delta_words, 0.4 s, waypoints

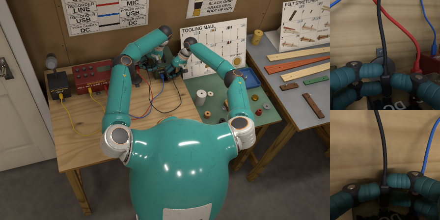R 136 1266 1108, -34 93 -14, -85 -37 -38, 6, tips 0 -13 129, 12 9 130, -12 11 130. L -2 1167 1062, -34 93 -15, -91 -36 -22, 7, tips 0 14 129, 12 -10 130, -12 -10 130. Base. Camera 1300, 7 82 57, 100 -8 0

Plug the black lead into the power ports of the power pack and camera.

R left 4 away 11 tipaway 0 close 6t500504497i500496498m500496498 L left 5 down 1 away 11 tipaway 0 close 7t500496498i500505498m500505498
